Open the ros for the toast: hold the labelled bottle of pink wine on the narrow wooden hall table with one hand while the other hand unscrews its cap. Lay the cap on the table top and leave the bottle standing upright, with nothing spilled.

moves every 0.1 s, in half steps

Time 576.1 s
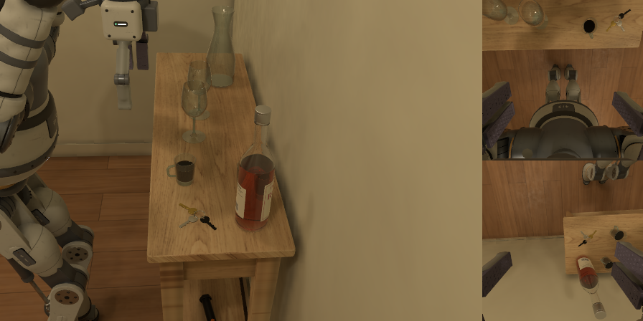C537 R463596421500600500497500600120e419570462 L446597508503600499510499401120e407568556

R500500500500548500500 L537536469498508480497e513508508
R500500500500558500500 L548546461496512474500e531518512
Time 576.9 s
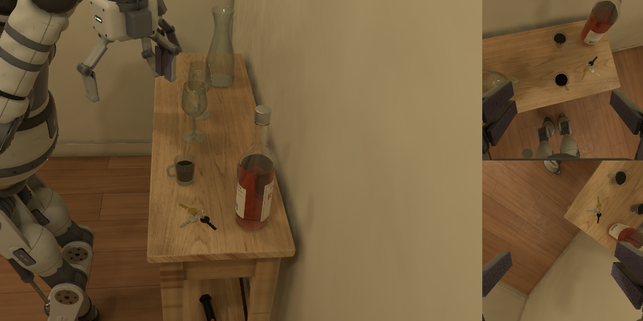C537 R463596421500600499578500563120e423572464 L469620488544589488487492401114e420577559

R499498498500566500500 L558554451493518466496
R500500500502566499500e498496497 L560556450492516464500
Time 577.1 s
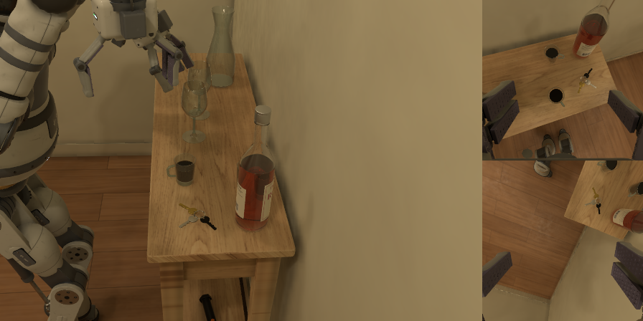C537 R463596421500600500591500542120e423572464 L475625483553583483480492402112e422578558

R500500500502566499500 L559556448492516464500
R500500500500568500500e499498498 L560556450492516464500e522520476
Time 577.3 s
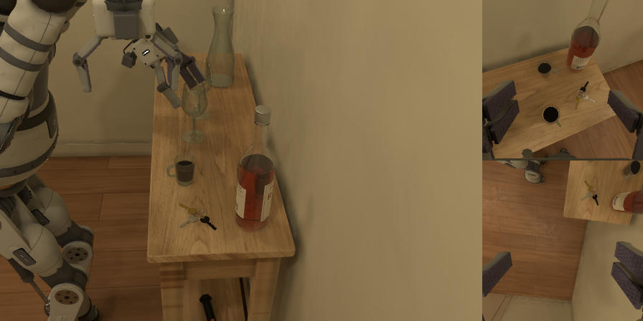C537 R463596421500600500597500524120e423572464 L480630479560577479476492403112e424580555

R500500500500566500500 L558556451493516466500e525524472
R500500500500566500500e497498500 L557556449493518466497e525528467
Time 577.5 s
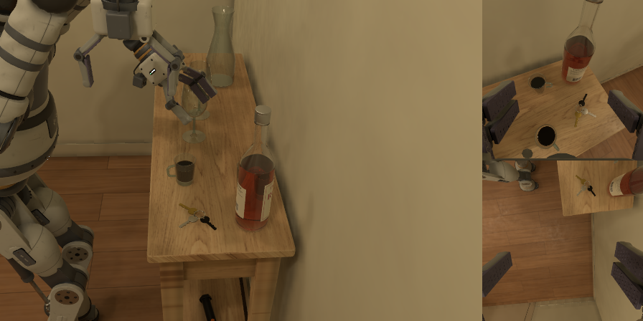C537 R463596421500600500600500494120e423572464 L488637473569567472468494406110e427582552

R500500500500566500500 L555554450493518466500e528534463
R502502499500564500500e498498497 L552554453493516466500e532544465
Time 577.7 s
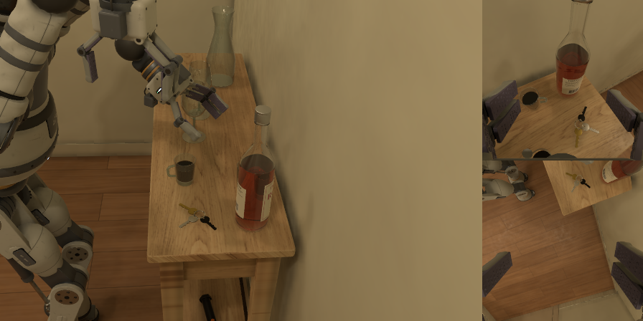C537 R463596421500600500595500470120e423572464 L493643467574558466461496408109e429586548

R502500499500562500500 L550548457492514469500e535550473
R500498500500552500500e496496498 L539536465494512475500
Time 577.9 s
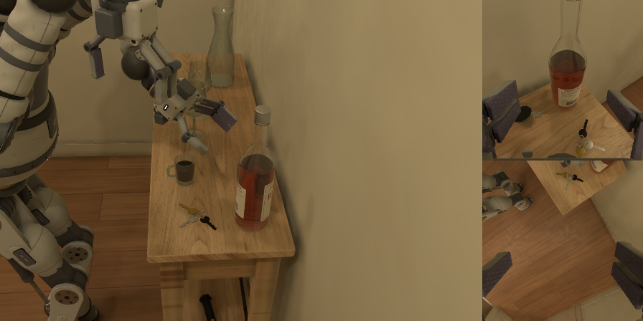C537 R463596421500600500589500455120e423572464 L497647464578551463458498409109e433591545

R498500501500540500500 L525524477496508484500
R498500501500522500500 L513514488497504490500
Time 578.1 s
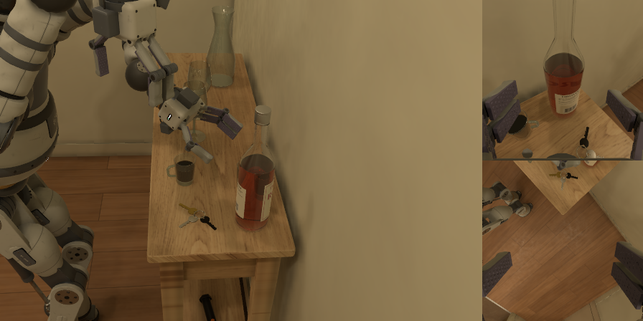C537 R463596421500600500580500439120e423572464 L500650461579545459454500411109e435595543

R500500500
R502500499500502500500 L502502499
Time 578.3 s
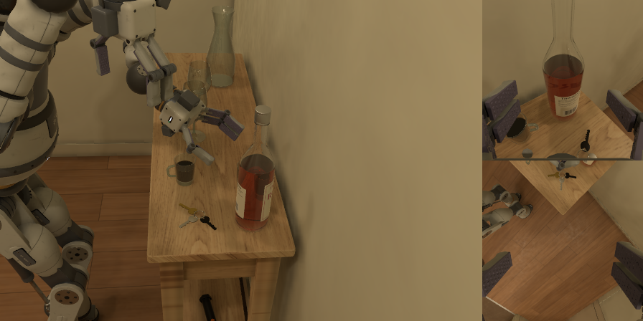C537 R463596421500600500579500438120e423572464 L501650461580543459454500411109e436596543

hold
hold
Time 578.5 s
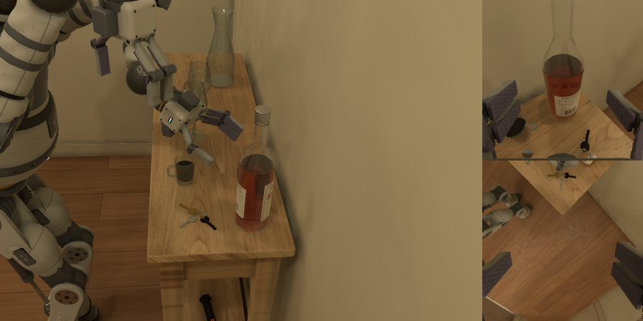C537 R463596421500600500578500438120e423572464 L501650461580543459454500411109e436596542

R502500503 L505502496
R507500507502500499491 L513508493
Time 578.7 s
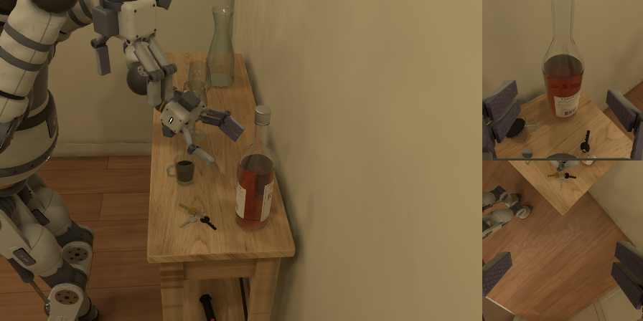C537 R463596421500600500578500438120e423572464 L501651460580543459454500411109e436597542

R517502513500504497500 L527518486
R527504517500506497481 L542526477500500500495
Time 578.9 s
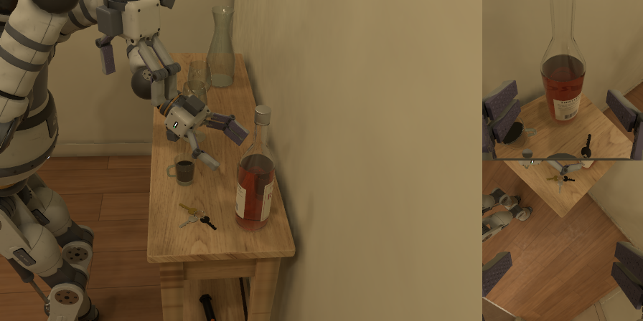C537 R465596423501600500577499436120e423573464 L505653458580544459454500411109e437599540

R535504524499508496500 L553532471
R540502528501510494472 L559534470500500500491
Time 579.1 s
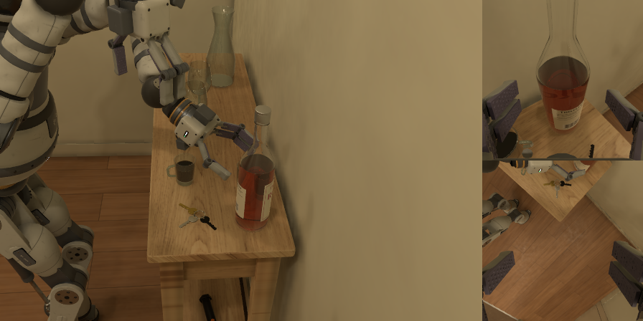C537 R468596425502600500576498435115e425574465 L509656456580544459454500411107e438603536

R541502530501510494500 L558532471e515566467
R541504530503510493488 L552528473e516574474
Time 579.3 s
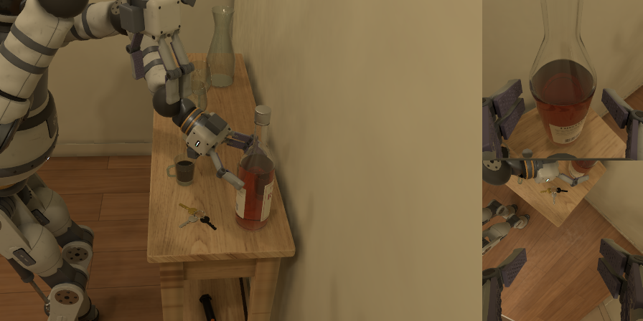C537 R472596428504600500573497432092e426575465 L516659453580544459454500411100e440610532

R542504531503510493500 L539522479e509560481
R541502530503510493493 L523510488e504536485
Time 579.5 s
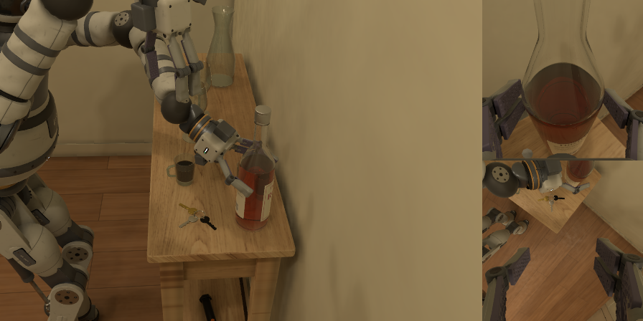C537 R478597432507600500570495428080e428576465 L521662450580544459454500411100e441617530

R540504528501508494500 L513506493e502524496
R538504525501508494500 L508504497499500498460e504518499
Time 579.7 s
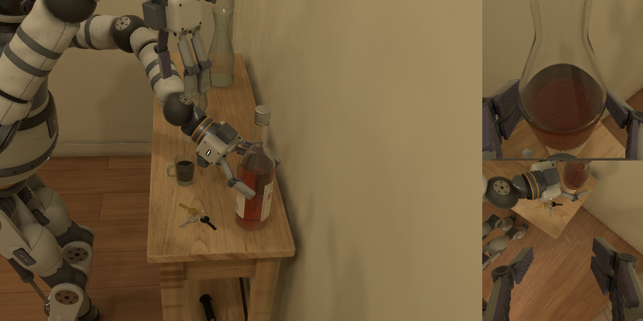C537 R481597434508600500568495427076e429577465 L522662450580544459454500411100e441619529

R528504519502506496500 L506502498499500498460
R519502513502504496500 L503502498499500498460
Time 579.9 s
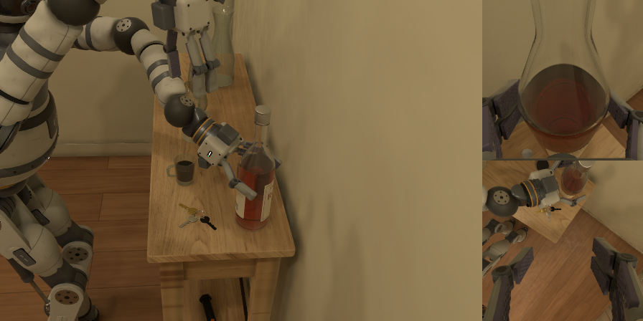C537 R485598437509600500566494425076e431578465 L522663450580543459454500411097e442621529

R510500507
R505500504502502499497 L500500500500500500468
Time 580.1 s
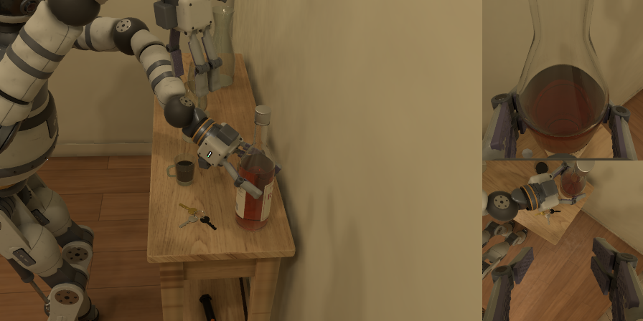C537 R486598437510599500565494425076e431578465 L522663449580543459454500411074e441621529

hold
R499500498500500500500
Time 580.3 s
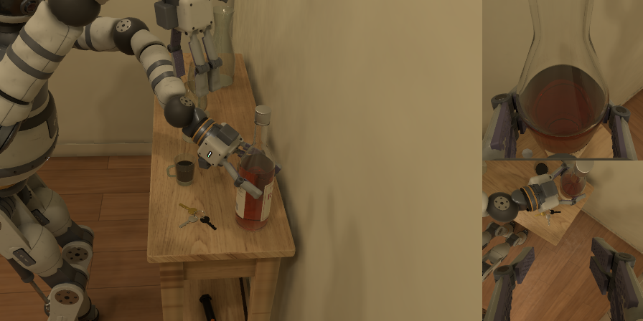C537 R486598437510599501565494424073e431578464 L522663449580543459454500411074e441621529

hold
hold
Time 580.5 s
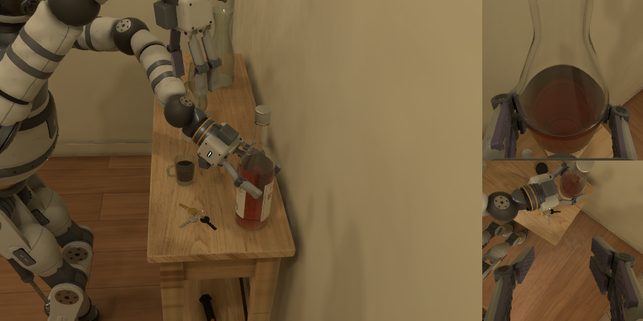C537 R486598437510599501565494424073e431578465 L522663449580543459454500411074e441621529

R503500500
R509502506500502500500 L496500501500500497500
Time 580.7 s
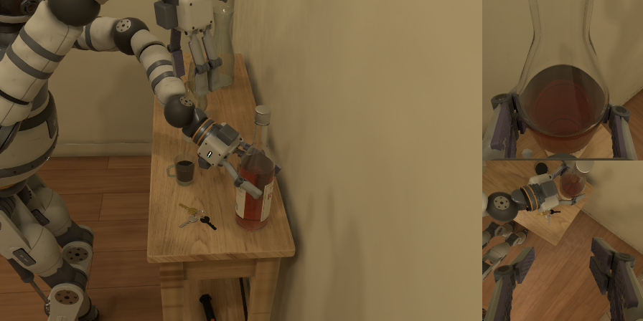C537 R486598437510599501565494424073e431578465 L522663449580543459454500411074e441621529

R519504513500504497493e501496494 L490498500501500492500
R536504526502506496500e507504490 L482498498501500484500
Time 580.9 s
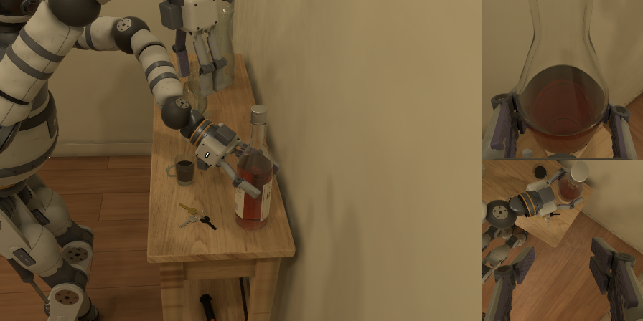C537 R488598439511599501564494423073e431578464 L521662449582541459454501411074e442620529

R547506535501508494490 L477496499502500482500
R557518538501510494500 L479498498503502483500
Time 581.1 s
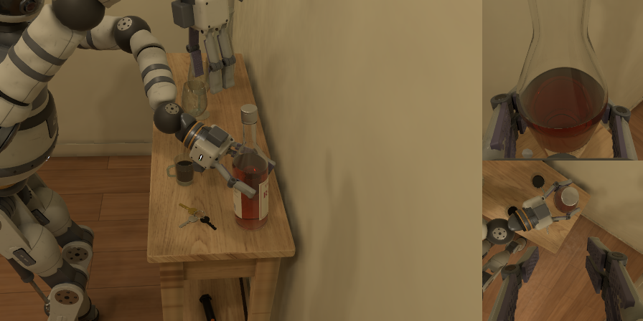C537 R494599443513599500561492421063e433579463 L518662449585534459455506411075e442620530

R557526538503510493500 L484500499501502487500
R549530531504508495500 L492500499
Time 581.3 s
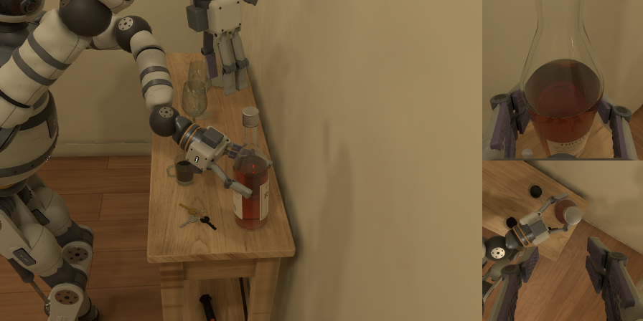C537 R500602447514599500558492419063e436582462 L517662449586530459454508411075e442620531

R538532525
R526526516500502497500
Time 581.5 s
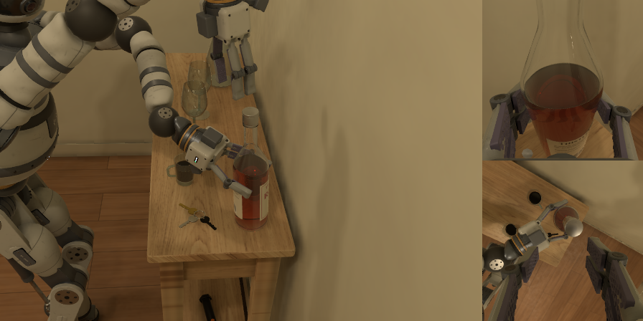C537 R503605449515599501557492418063e438584462 L517662449586530459454508411075e442621531

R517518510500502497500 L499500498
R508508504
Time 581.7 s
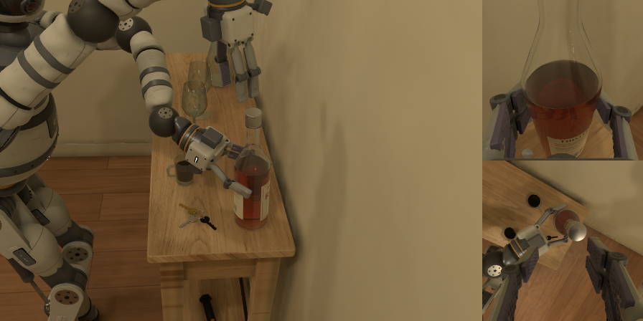C537 R505607450516599501556492418063e439585462 L517662449586530459454508411076e442621531

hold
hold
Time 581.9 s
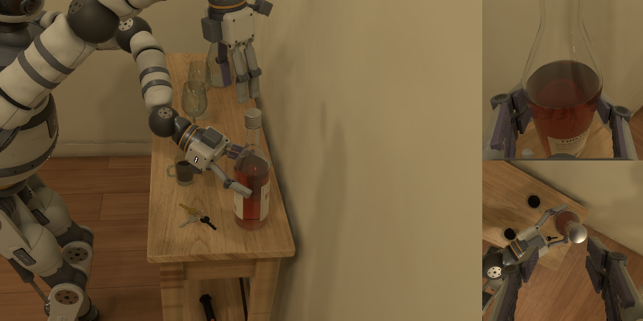C537 R505607450516599501556492418063e439585463 L517662449586530459455508411075e442621531

hold
hold
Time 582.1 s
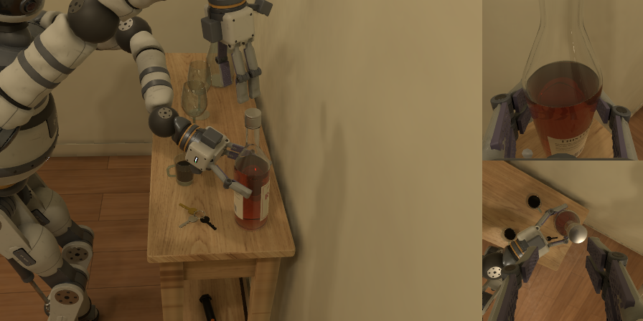C537 R505607450516599501556492418063e439585463 L517662449586530459455508411074e442621531

L500500497
L502502499
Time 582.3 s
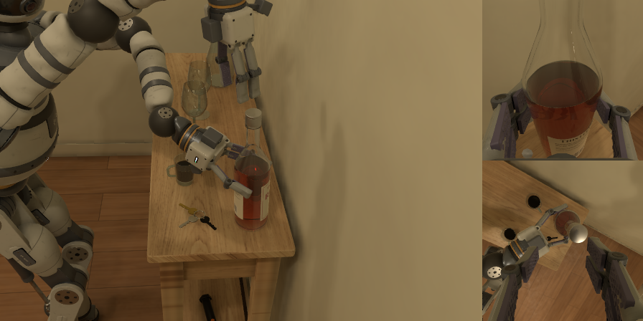C537 R505607450516599501556492418063e439585463 L517662449586530459455508411074e442621531

L503502498
hold
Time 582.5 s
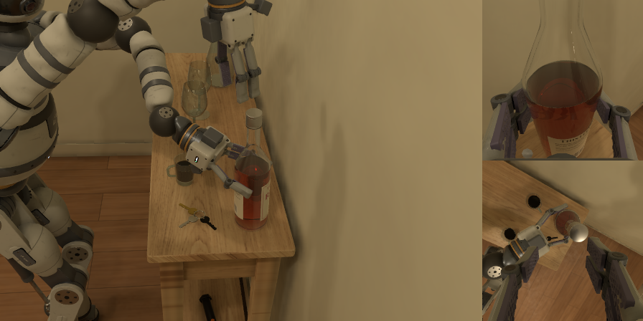C537 R505607450516599501556492418063e439585463 L517662449586531459454508411074e442621531

hold
hold
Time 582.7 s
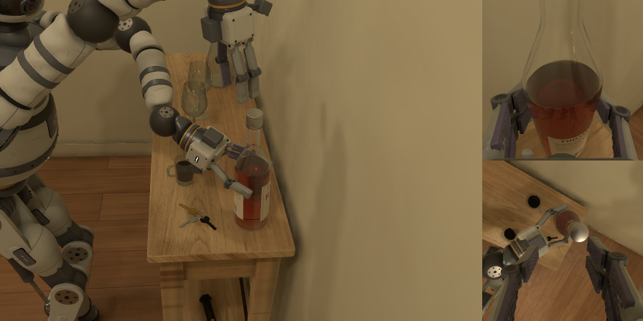C537 R505607450516599501556492418063e439585463 L517662449586531459454508411074e442621530

L497502500498500497500
L494500502495500494500
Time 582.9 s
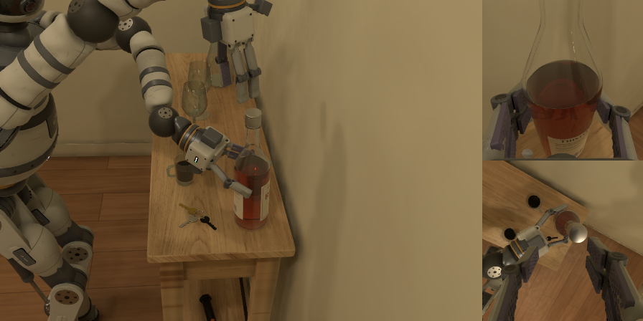C537 R505607450516599501556492418063e439585463 L517662449586529458454508411074e442621531

L492500506494500492500
L490500507493500490500
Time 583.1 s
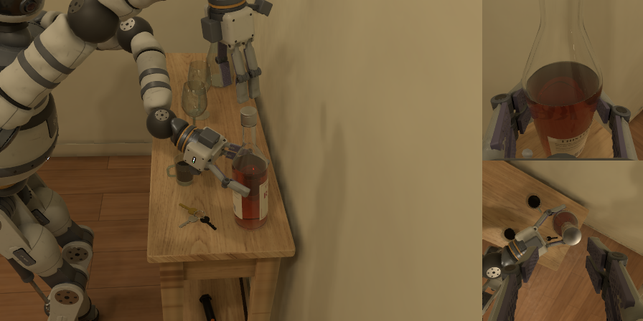C537 R505607450516599501556492418063e439585463 L516662450587526458455508411074e443621532

L490500507494500492500
L492502506495500494500e501498504
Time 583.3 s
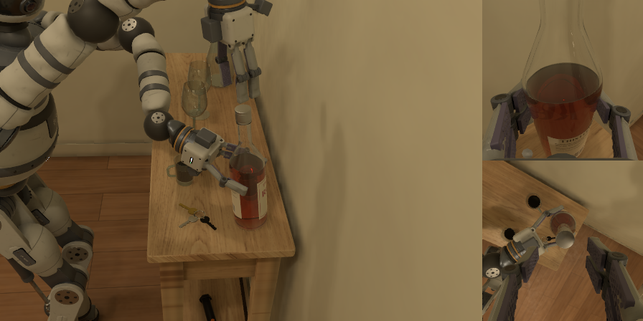C537 R505607450516599501556492418063e439585463 L515662451588522457455507411074e443622533

L497502502
hold
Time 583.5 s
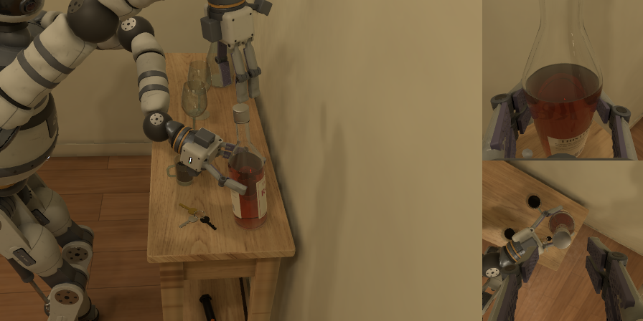C537 R505607450516599501556492418063e439585463 L514661451588521457455507411074e443622533

hold
hold
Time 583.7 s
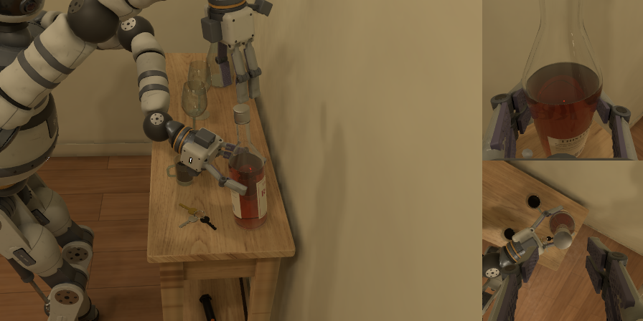C537 R505607450516599501556492418063e439585463 L515661451588521457455507411074e443621533

R500508500500500500497
R503516500500500500492
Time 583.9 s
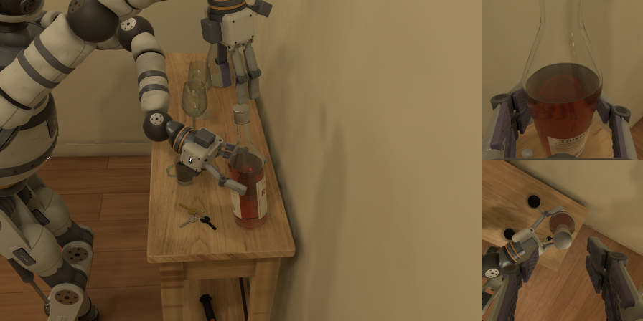C537 R505608450516599501556492418063e439585463 L514661451588521457455507411074e443621533

R506530501
R508540501500500500487e494500519
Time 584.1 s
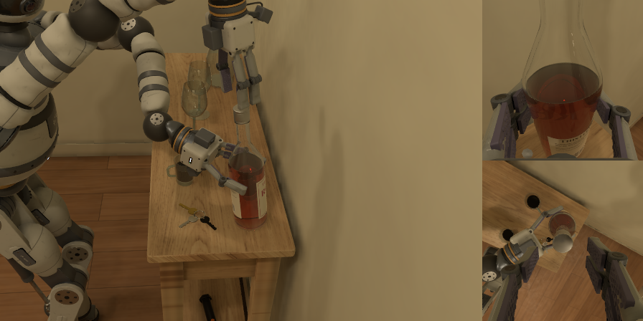C537 R506612450516599501556492418063e439585465 L514661451588521457455507411074e443621533

R508544501
R507540500500500500488
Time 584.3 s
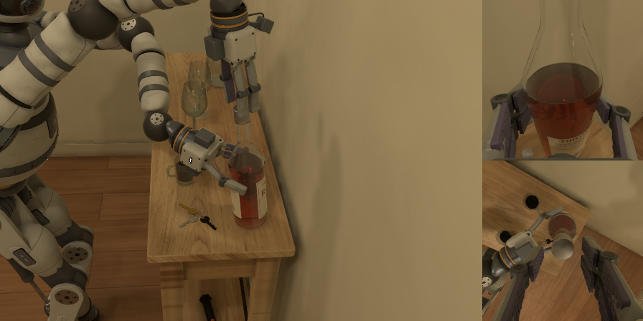C537 R506615451516599501556492418050e438585467 L515661451588521457455507411074e443621533

R504530499
R503520500
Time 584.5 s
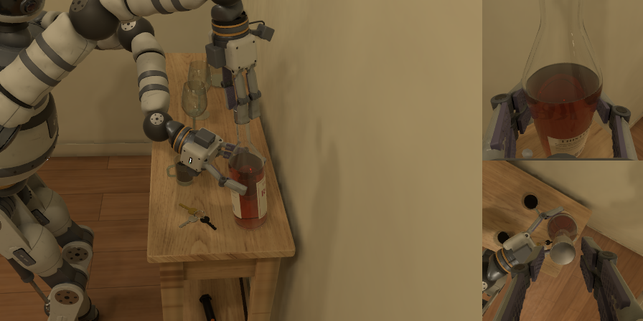C537 R507619451516599501556492418048e438586469 L515661451588521457455507411074e443621533

R503510500e496496501
R503506500500500500468e494492495
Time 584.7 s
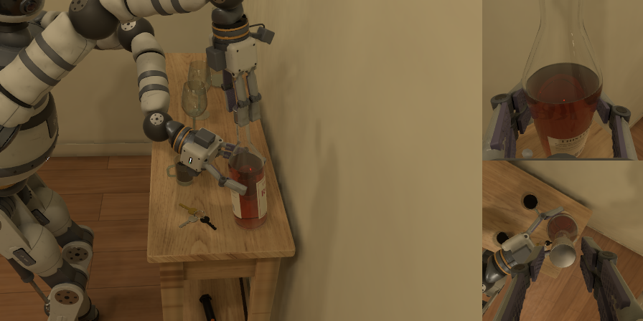C537 R507620451516599501556492418045e438586469 L514661451588521457455507411074e443621533

R502502499
hold
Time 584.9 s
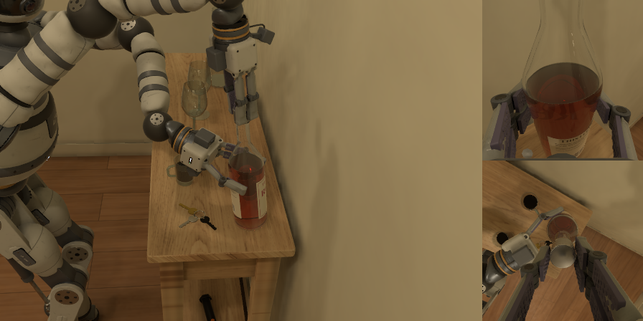C537 R507620451516599501556492418031e437585469 L514661451588521457455507411074e443621533

R500502500
hold
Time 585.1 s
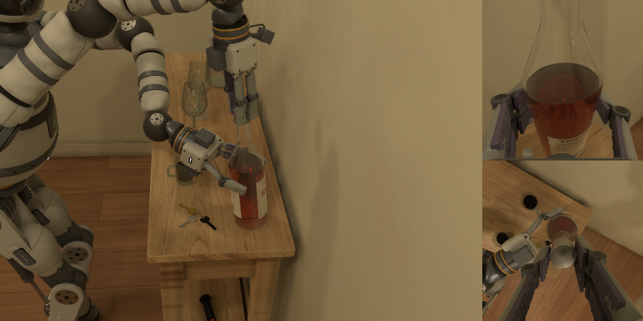C537 R507620451516599501556492418031e437585469 L514661451588521457455507411074e443621533

hold
R502502499497490500500 L500502500
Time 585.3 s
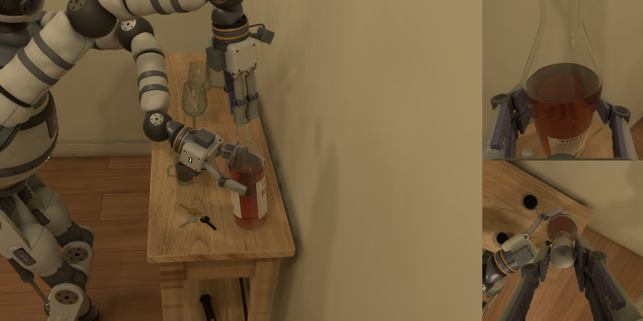C537 R507620451516599501557492418031e437585469 L514661451588521457455507411074e443621533

R502502499496476501500
R500502497493458500500 L500502500500502500500
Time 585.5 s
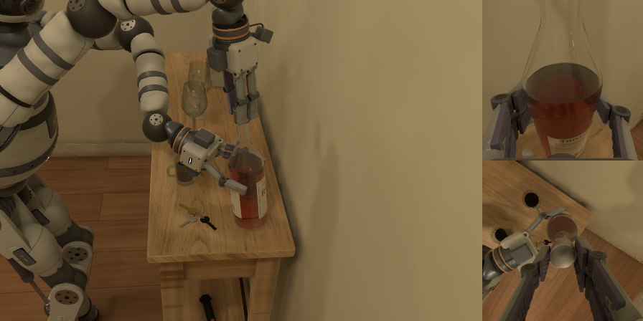C537 R507620451516599501564491424031e437585468 L514661451588521458456507410074e443622533

R500502497490442500500
R500502500487424499500
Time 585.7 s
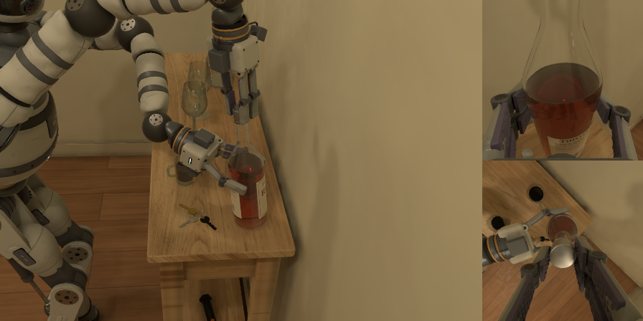C537 R507620451516599502575489435031e437584468 L514661451588521458456507410074e443622533

R502502499484412499500
R502502499483402500500
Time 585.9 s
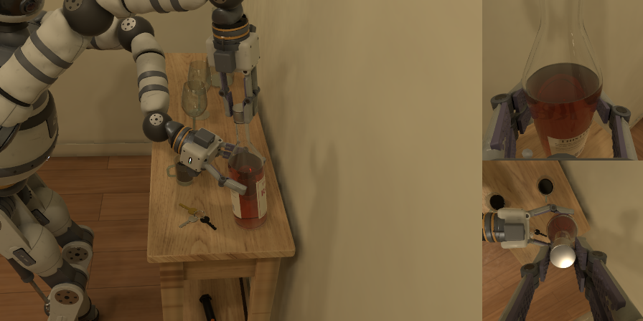C537 R507620451516599502591486461031e436583467 L514661451588520457455507411074e443622533

R500502497482398498500
R500502497483398497500e494494499
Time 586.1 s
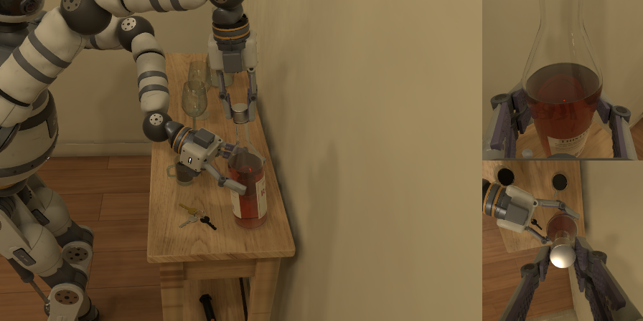C537 R507620451516599502599484506031e436582466 L514661451588520457455507411074e443622534

R502502499482396498500
R502502499482396498500
